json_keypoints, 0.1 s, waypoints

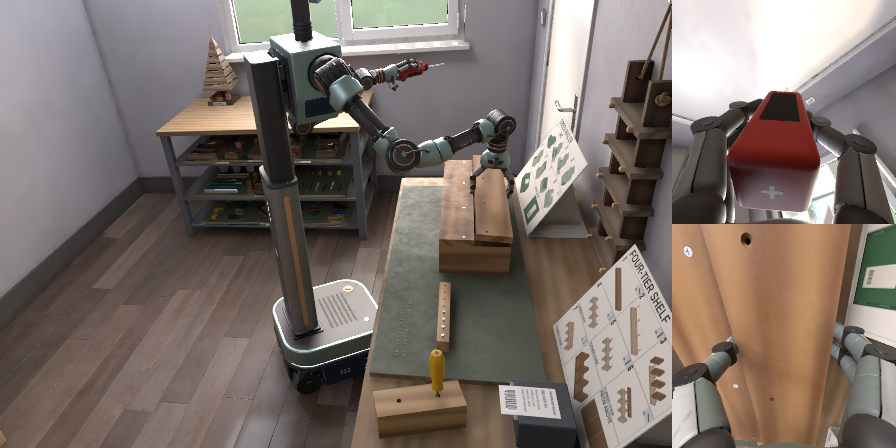R 498 -470 950, -7 4 -100, 86 -50 -8, 93, tips 0 -56 146, 12 55 147, -12 55 147. L 590 269 1176, 100 -2 1, 2 65 -76, 35, tips 0 25 144, 12 -27 147, -12 -27 147. Base. Camera -397 -1797 1784, 23 83 -51, 94 -32 -10
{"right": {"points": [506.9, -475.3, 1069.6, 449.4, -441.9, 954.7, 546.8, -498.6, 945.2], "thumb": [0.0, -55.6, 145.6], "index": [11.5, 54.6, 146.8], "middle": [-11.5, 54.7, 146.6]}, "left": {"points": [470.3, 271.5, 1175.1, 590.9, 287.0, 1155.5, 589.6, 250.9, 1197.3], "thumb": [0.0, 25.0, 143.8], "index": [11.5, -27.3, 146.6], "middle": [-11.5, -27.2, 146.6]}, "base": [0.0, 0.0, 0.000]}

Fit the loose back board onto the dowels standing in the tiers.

{"right": {"points": [505.2, -474.4, 1068.9, 455.8, -445.5, 952.5, 540.6, -494.8, 945.8], "thumb": [0.0, -15.7, 140.3], "index": [11.5, 22.4, 144.4], "middle": [-11.5, 21.4, 144.2]}, "left": {"points": [469.7, 272.1, 1175.3, 590.1, 282.8, 1161.1, 589.2, 256.2, 1192.0], "thumb": [0.0, -8.7, 127.2], "index": [11.5, 1.9, 135.3], "middle": [-11.5, -1.1, 138.3]}, "base": [-0.2, -0.6, 0.000]}
